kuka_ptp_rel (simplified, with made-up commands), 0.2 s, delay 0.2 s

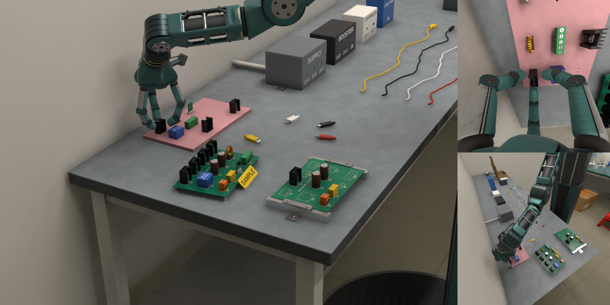R joints -18 43 41 -39 -73 -103, 616 101 41, 0 0 -100, -62 78 0, 34, tips 0 -25 152, 22 13 153, -22 13 152. Torso joints 722. Base. Camera -13 1522 763, 27 -84 -47, -96 -29 -4

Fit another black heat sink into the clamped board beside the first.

PTP_REL {A1 0.00, A2 -0.05, A3 0.11, A4 0.01, A5 -0.04, A6 -0.03}
GRIP(21.7)
SET_thumb({thumb_x 0.0, thumb_y 1.1, thumb_z 0.0})
SET_index({index_x -2.1, index_y -1.2, index_z -0.1})
